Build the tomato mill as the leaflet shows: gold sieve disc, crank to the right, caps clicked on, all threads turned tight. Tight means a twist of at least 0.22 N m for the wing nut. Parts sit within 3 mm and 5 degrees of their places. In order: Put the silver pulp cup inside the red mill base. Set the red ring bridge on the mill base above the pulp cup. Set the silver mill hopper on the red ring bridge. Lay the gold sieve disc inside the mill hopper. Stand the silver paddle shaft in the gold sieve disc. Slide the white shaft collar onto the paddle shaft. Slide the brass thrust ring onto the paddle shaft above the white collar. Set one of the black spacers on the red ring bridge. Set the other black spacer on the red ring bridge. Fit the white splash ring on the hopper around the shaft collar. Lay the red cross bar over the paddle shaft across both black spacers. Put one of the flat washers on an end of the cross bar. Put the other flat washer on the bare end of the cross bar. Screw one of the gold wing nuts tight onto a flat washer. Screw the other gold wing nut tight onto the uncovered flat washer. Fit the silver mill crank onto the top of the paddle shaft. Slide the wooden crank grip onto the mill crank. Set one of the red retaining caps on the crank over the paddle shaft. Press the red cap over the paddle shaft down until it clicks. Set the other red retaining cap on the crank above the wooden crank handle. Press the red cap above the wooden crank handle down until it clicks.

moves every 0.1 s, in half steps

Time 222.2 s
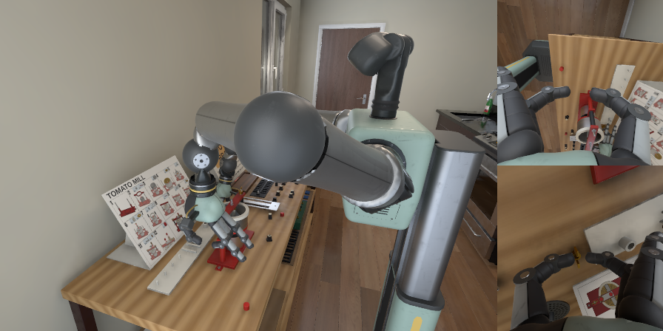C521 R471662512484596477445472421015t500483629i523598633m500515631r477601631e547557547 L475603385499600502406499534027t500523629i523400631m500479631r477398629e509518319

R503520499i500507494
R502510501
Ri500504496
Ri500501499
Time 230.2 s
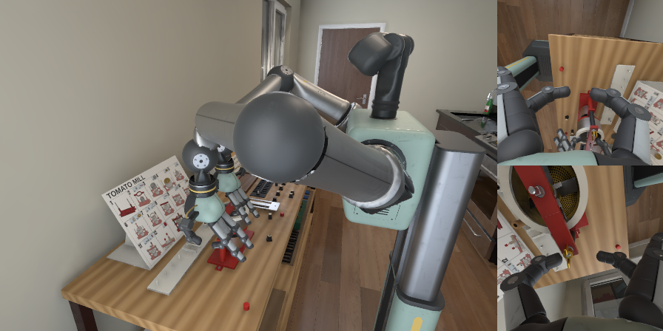C521 R485615439502600499582497443052t500464632i523601631m500533633r477601631e531514493 L475603384500600502406499534027t500523629i523400631m500479631r477398629e509518319

R511492488501500503500t500490513m500511512
R512492491501500505500t500489511i500504497m500511511
R520496505t500491507m500509507
R530498515t500495503i500503497
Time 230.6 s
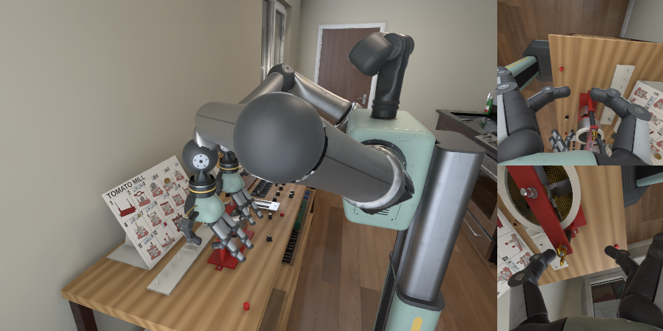C521 R488614438500600500582500443079t500451645i523602629m500547646r477603629e531513494 L475603384500600502406499534027t500523629i523400631m500479631r477398629e509518319

R536498509i500501499
R539498497
R533500482
R525498468t500504499
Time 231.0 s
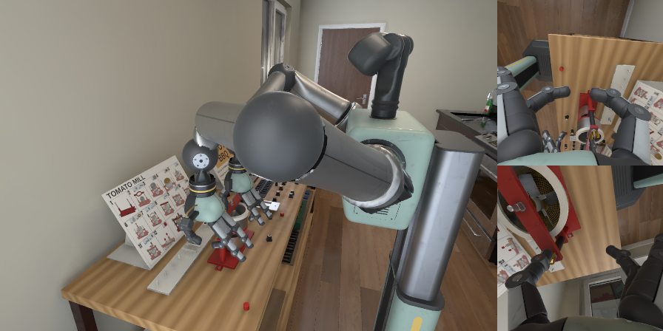C521 R494614437500600500582500443084t500447645i523603629m500548646r477603629e532512497 L475603385500600502406499534027t500523629i523400631m500479631r477398629e509518319

R513498461
R497498461t500505499e494502459
R480500470t500504500
R469498482t500503500
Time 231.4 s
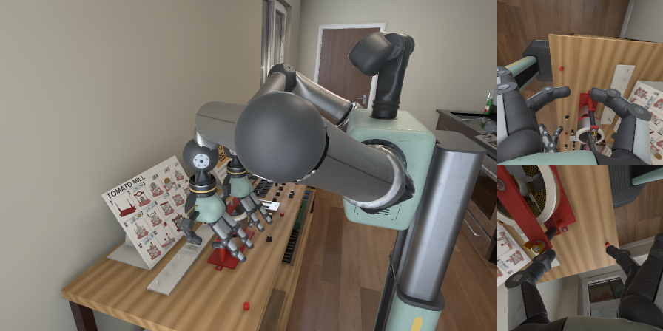C521 R492614429500600500582500443078t500452644i523603629m500548646r477603629e531513490 L475603384499600502406499534027t500523629i523400631m500479631r477398629e509518319

R466500499
R466500515
R474500529t500497500
R485498538t500496501
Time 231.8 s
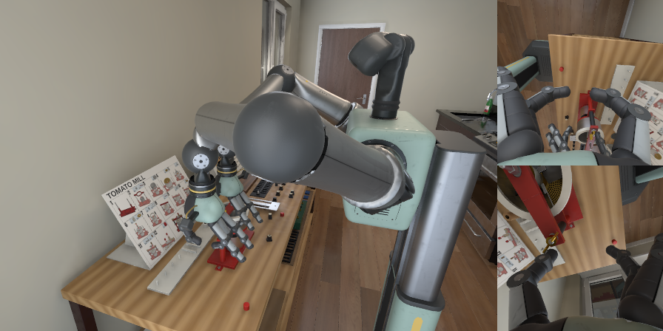C521 R486614431500600500582500443076t500455644i523603629m500548646r477603629e530514488 L475603384499600502406499534027t500523629i523400631m500479631r477398629e509518319

R502498540t500495501
R517500538500500500500t500495500
R531500530t500495500
R541498517
